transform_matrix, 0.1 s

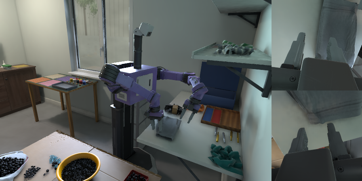R 372 -163 63, 17 4 -98, 96 20 17, 39. L 507 -50 134, -22 -23 -95, -95 -18 26, 42. Base. Camera 887 -968 651, -62 71 -33, 75 67 2
right matrix: -0.205 0.964 0.170 0.372 0.979 0.201 0.039 -0.163 0.003 0.175 -0.985 0.063; gripper: 0.039
left matrix: 0.227 -0.949 -0.219 0.507 -0.957 -0.176 -0.229 -0.050 0.179 0.261 -0.948 0.134; gripper: 0.042
base: 0.000 0.000 0.000

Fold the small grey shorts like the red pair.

right matrix: -0.206 0.963 0.171 0.371 0.978 0.202 0.042 -0.154 0.006 0.176 -0.984 0.033
left matrix: 0.228 -0.949 -0.220 0.508 -0.957 -0.176 -0.230 -0.050 0.179 0.263 -0.948 0.134
